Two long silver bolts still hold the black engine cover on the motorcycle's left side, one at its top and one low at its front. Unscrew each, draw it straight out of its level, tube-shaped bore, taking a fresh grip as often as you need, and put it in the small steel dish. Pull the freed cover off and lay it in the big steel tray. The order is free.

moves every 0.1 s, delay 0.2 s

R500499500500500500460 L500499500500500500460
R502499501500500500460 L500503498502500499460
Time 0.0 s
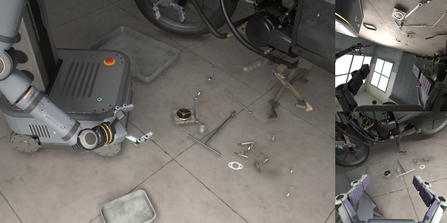C546 R480727458570530565556533424106e390649438 L506714598523534409590529533106e434649620

R505499502501500501460 L500510494504500498460
R511499504502501501500 L501521488508500497460
R516499506502502502500 L502530483512501495460
R522498509503502502500 L503541477518502493460
R527497510503502503460 L503550474524503490460
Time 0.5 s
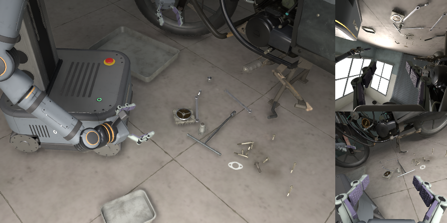C546 R483727459570529565555535424104e391650439 L507720594523540411591523534064e433650618

R530496511504503503460 L505553473528505487467
R531495511504503503460 L506552475530507485500
R531494511504503503460 L508546479531509483500
R531493511503503503463 L510540483531510482500
R531493511503503503500 L512532487531511482500
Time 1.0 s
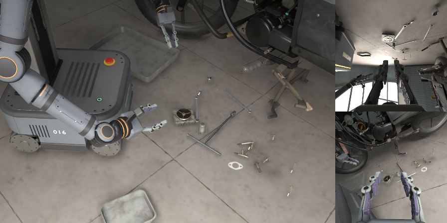C546 R494726464571529564551541424046e396654442 L509740584526564427595497531016e431655610

R530492511503503503500 L514525489530512482500
R531490511504503503500 L516519491529513483500
R530490510504504502500 L518514493529514483500
R530489510504504502500 L520508495529515483500
R530489509503504502500 L521503497528516483500
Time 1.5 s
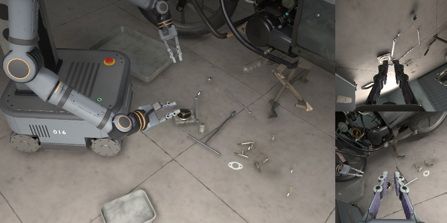C546 R508723468573529562546547425016e403657446 L514753579535582455593463505016e428660598

R530487510503503502500 L522498498528517484500
R530487510504503502500 L523495499528517485500
R530486509504504501500 L524491499529518486500
R529486509504504501500 L525488499529518487500
R529484509503504501500 L525486499529518488500
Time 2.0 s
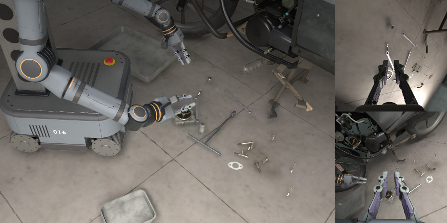C546 R521718473575528560540553425016e410659450 L524754578548586480578448464016e428662588

R529483509503504501500 L526483499529519488500
R528483509504503501500 L526480500529519489500
R528482508504503501500 L526478500530519490500
R527482508504504501500 L526477501530518491500
R527481508504504501500 L526476502531517492500
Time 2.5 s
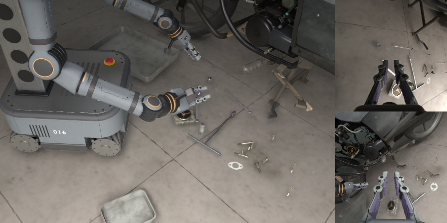C546 R534712476578526557536557426016e417661454 L535747577560580501553461425016e430662580

R526480509504504500500 L526474502531517493500
R526480509504504500500 L526471503532517494500
R526479508504504500500 L526469503532516495500
R525478508504503500500 L526467504533515495500
R525477508504503500500 L526466504533513495500
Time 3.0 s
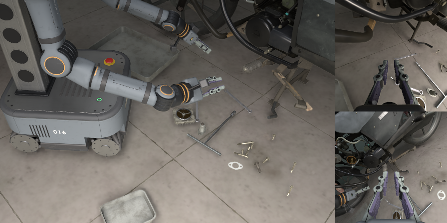C546 R545704480581523554531562428016e424661458 L546737578571568518528497404016e433662574

R524477507504503500500 L525464505534512495500
R523477507504504500500 L526461505535511495500
R522478507504504499500 L525459505535510496500
R519480506503503499500 L525455505535509496500
R516483505503502499500 L524452504535508495500
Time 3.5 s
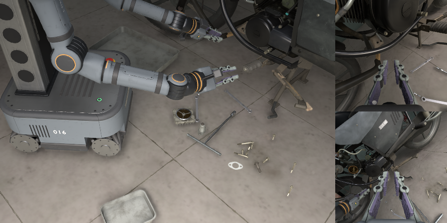C546 R557694483584520551527567431016e431661462 L559720580581548535509548413016e439660569

R512486504502502500500 L524449503535506494500
R509489503 L523448501536505493500
R505492502501501500500 L522447499535504493500
L520448497533504493500
L517451495529503493500
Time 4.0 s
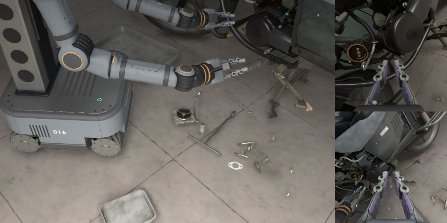C546 R562689485585518550525569432016e435660463 L568702581587523544507582443016e443659566

L513457494524502493500
L509466495519502494500
L506474496514501495500
L504483498509501497500
hold
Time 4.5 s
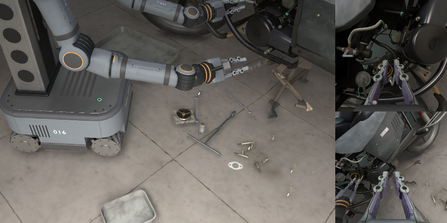C546 R563688485585517550525569432016e435660464 L575683579589497545514597479016e448657565

hold
hold
L499499500
hold
hold
R499498500 L499498500
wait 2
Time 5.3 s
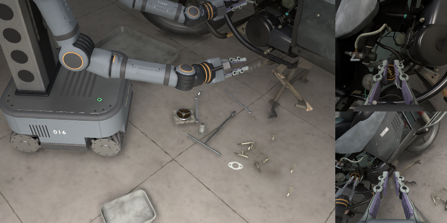C546 R563688485585517550525569432016e435660464 L576681579589494544515597483016e449657565

hold
L499499500
R499503500e501504500 L499503500e501503500
R499508500e501509500 L499508500e501509500
R500516500e501517500 L499516500e502517500
R500523500e501522501 L500522501e502522500
R500529500e502525501 L500529501e504524501
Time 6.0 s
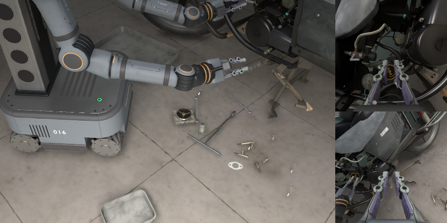C546 R562689485585517550525569432016e435661464 L575682578589494544515597483016e448658565

R500530501e502526501 L500530501e504525501
R500528501e502526501 L499530500e503525500
R499525500e501526500 L499525500e501526500
R499524500e500526500 L499524500e501525500
R499524500e500526500 L499524500e501525500
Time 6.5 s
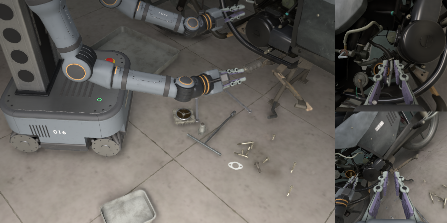C546 R563701485585517550525569432016e435672464 L575694579589494544515597483016e449668565

R500525500e501525500 L499525500e502525500
R500524500e501525500 L500524500e501525500
R500523500e501526500 L500523500e501525500
R500524500e500526500 L500524500e502525500
R499524500e500526500 L499524500e501526500
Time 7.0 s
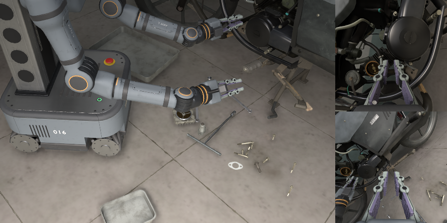C546 R563712485585517550525569432016e435683464 L575705579589494544515597483016e449679565

R499525500e500526500 L499525500e501525500
R499524500e500526500 L499524500e501525500
R500523500e500526500 L500523500e501525500
R500520500e500526500 L500520500e499526500
R500514500e499522500 L500515500e499523499
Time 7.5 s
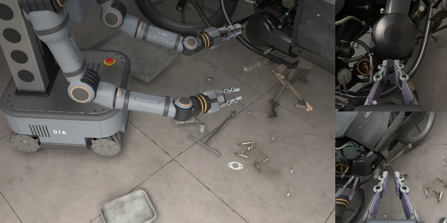C546 R562724485585517550525569432016e435696464 L575717579589494544515597483016e449693565

hold
hold
hold
hold
hold
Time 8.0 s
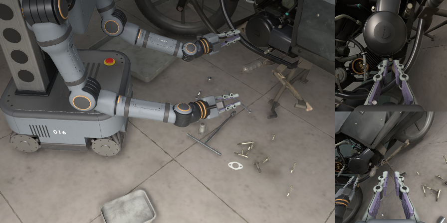C546 R563729485585517550525569432016e435702464 L575722579589494544515597483016e449698565

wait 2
L501499502500499500500
L503498504501498501500
L504498505501497501500
L505498505501496502500
L505498504501496502500
L505498504501495502500
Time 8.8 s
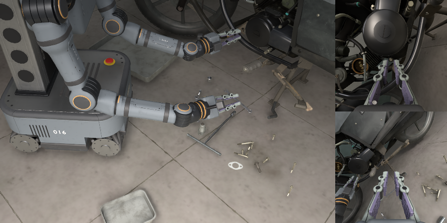C546 R563729485585517550525569432016e435701464 L576721580588494546515598484016e451698565

L505499504502494503500
L505498505503494504500
L505498504504493505500
L505498504505492506500
L505498504505491506500
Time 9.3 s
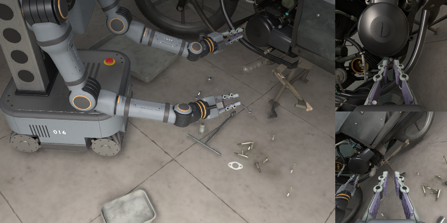C546 R563729485585517550525569432016e435701464 L579721581585496552512598487016e455696564

L506498505505490506500
L506498504505491506500
L506499504505492506500
L505499504504494505500
L504498504503495503500
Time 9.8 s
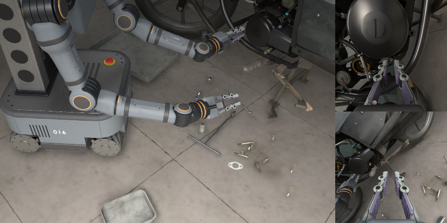C546 R563729485585517549525569432016e435701464 L581721583577499564504600497016e465690562

L502498503502497502500
L501498502
L500499501500499501500
hold
hold
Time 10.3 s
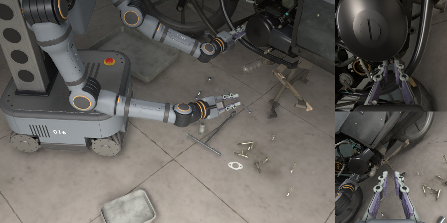C546 R563729485585517550525569432016e435701464 L583720585574499568500600501016e469686562

hold
L500498500500500500484
L501499500
hold
hold
L500499500
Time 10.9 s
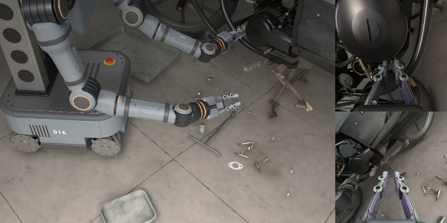C546 R563729485585517550525569432016e435701464 L583721585573500568499600501012e470686562

hold
hold
L500499500492501493500
L501500500485501486500
L501500500477501479500
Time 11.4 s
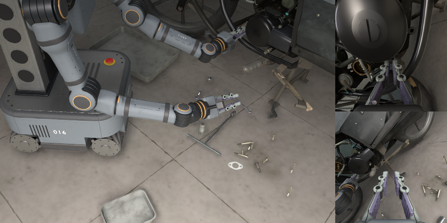C546 R563729485585517550525569432016e435701464 L583721585573500568499600501007e470686562

L501501500472500475500
L501501500468500472500
L501501500466500470500
L501501500467500470500
L501502500470500472500
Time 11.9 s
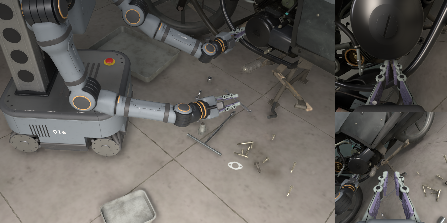C546 R563729485585517550525569432016e435701463 L584721584573500568531589466008e471685562

L500501500479500480500
hold
hold
hold
hold
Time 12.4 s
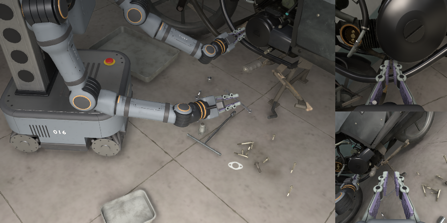C546 R563729485585517550525569432016e435701464 L584722584573499568554561442007e472684562

L499499500500500500500
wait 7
L499499500500500500510
L499499500500500500507
hold
hold
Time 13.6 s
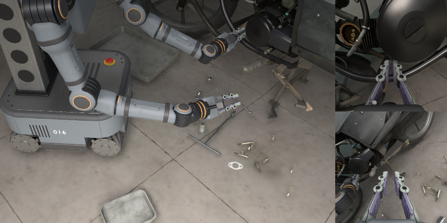C546 R563729485585517550525569432016e435701463 L584722584573499568555561442008e472684562

hold
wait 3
L501497500509501509500
L502496500520501520500
L501495500531501531500
L500496501538500536500
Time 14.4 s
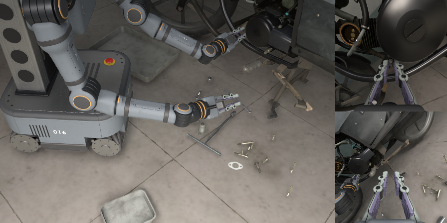C546 R563729485585517550525569432016e435701464 L584722584573500568553563443014e472684562

L499496501540500537500
L498497501538500535500
L499497501526500524500
L499498500514500513500
hold
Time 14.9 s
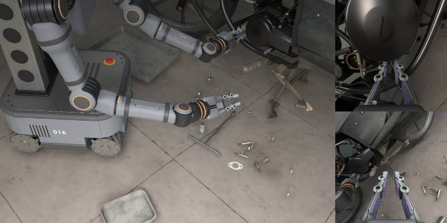C546 R563729485585517550525569432016e435701464 L584721584573501568511599487014e471685562

R500500500 L500499499
hold
hold
hold
L501499499
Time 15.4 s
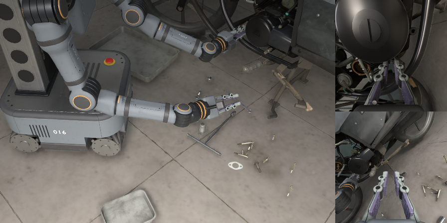C546 R563729485585517550525569432016e435701464 L584720585573501568500600499014e470685562

hold
L502499499500501500500
hold
L502500500
L500499500500500500500
L500499499
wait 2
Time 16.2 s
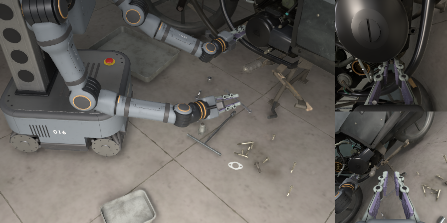C546 R563730485585517549525569432016e435701464 L584721585573500569500600500014e471685562

hold
hold
L500498498500502500486
hold
hold
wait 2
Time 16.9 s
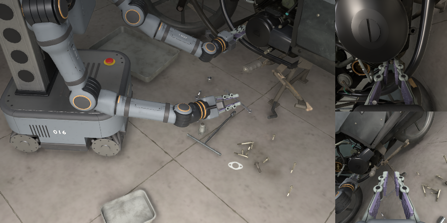C546 R563729485585517550525569432016e435701464 L584720585573501568499600500011e470686562

L501498499499500499500
hold
hold
hold
hold
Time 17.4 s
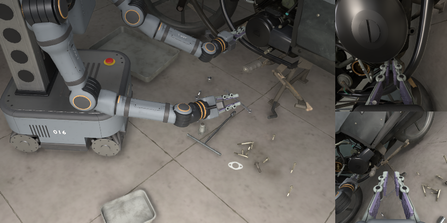C546 R563729485585517550525569432016e435701464 L584721585573501568499600500007e470686562

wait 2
L502498501500501500500
L504498502
L505498504
L507498505
L507498505496501496500
L507499505491501492500
L507499505488501489500
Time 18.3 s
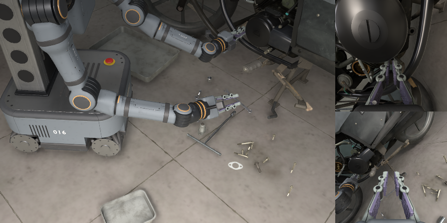C546 R562729485585517550525569432016e435701464 L584721585573501568499600500007e471685562

R500499500 L507499505486501488500
L507499505486501487500
L507499505486501488500
L507499505490501491500
hold
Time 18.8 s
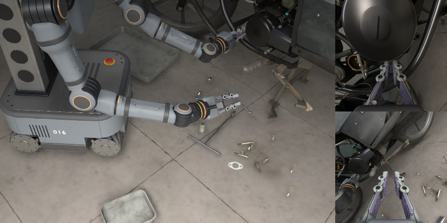C546 R563729485585517550525569432016e435701464 L584721585573500568515598484007e472684562

hold
hold
hold
L505498504501501502500
L502498502504501505500
L501498501509501509500
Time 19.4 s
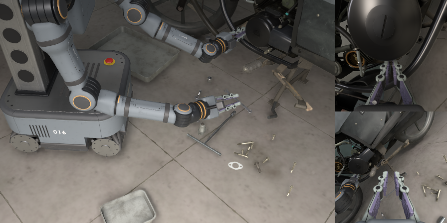C546 R563729485585517550525569432016e435701464 L584721584573500568520596479008e472684562

L499498500512501512500
L499498499513500513500
L499498499513500512500
R500499500 L499498499511500510500
L499498499510500509500
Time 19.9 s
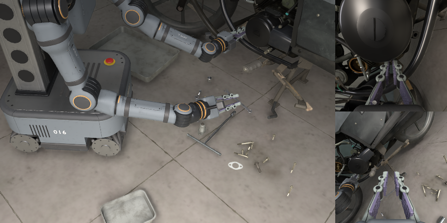C546 R563729485585517550525569432016e435701464 L584721584573501568505600493007e470686562

L498498498
L497498497
R499499501 L497498496
L496498495
hold
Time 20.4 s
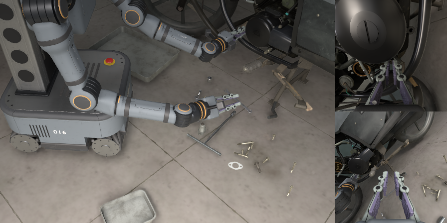C546 R563730485585517550525569432016e435701464 L584721585573501568496600503007e470686562

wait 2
L497498496499501498500
L498498497497501496500
L499498497496501495500
L499498497495500495500
R500499499 L499498497495500495500
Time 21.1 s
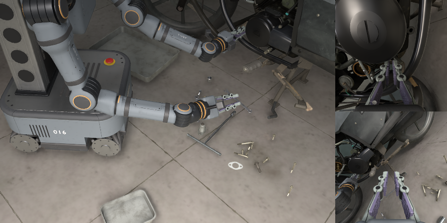C546 R563730485585517549525569432016e435701464 L584721585573501568497600502007e470686562

L499498497495500496500
L499498497496501496500
L499498497496501496500
hold
hold
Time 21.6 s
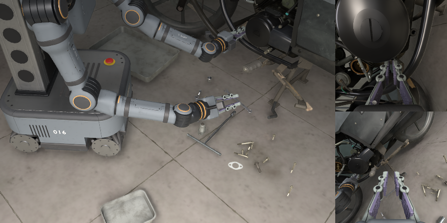C546 R563730485585517550525569432016e435701463 L584721585573501568503600496007e470686562

hold
L501498500
L504497503
L506497506
L508497509
L509496510498500498500
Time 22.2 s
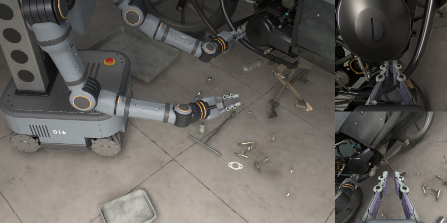C546 R563729485585517550525569432016e435701463 L584721585573501568504600494007e470686562

L510496511496500496500
R500499501 L510497511492500493500
R500499501 L510497512489501490500
L510497512487501487500
L510497512485501486500
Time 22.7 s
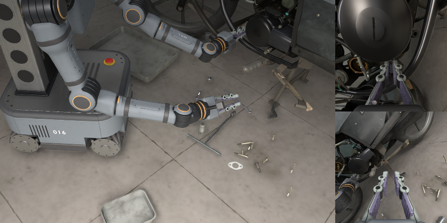C546 R562729485585517550525569432016e435701463 L584721585573501568507599491007e471685562

L510497512484500485500
R500499501 L510497512483500485500
R500499500 L510497511483500485500
L510498512484500486500
R500500500 L510498512488500490500
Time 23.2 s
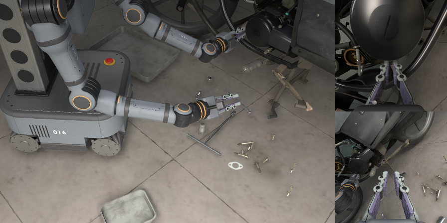C546 R563729485585517550525569433016e435701464 L584721584574500568528591470008e472684562

hold
hold
hold
L506499508
L503500504499501499510
